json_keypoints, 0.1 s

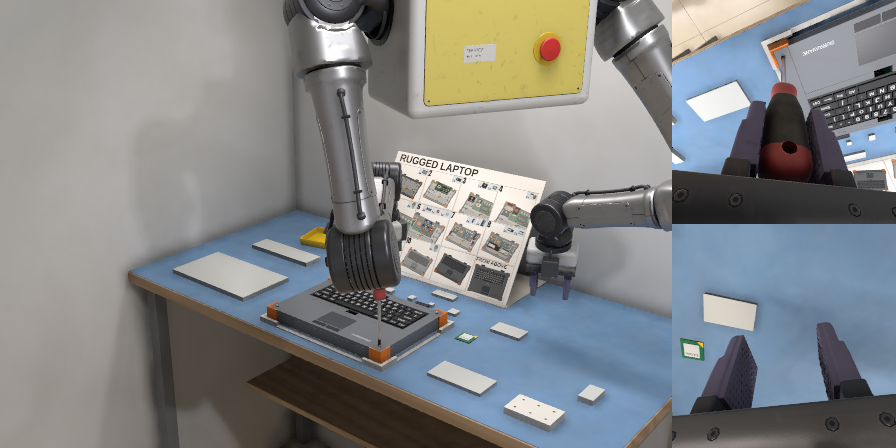R 171 -281 118, 14 -11 -98, -62 -79 0, 52. L 206 77 202, 0 1 -100, 100 -5 0, 31. Base. Camera -1154 623 829, 89 -30 -34, -32 -95 -1
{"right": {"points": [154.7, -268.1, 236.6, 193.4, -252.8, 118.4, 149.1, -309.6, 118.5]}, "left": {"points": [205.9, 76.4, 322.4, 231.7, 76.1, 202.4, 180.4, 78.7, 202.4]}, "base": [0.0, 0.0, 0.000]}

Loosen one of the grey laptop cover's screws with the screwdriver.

{"right": {"points": [154.7, -268.0, 236.8, 193.5, -252.7, 118.6, 149.1, -309.5, 118.7]}, "left": {"points": [205.6, 76.9, 320.4, 214.3, 82.2, 200.4, 196.2, 73.6, 200.4]}, "base": [-0.1, -0.1, 0.000]}
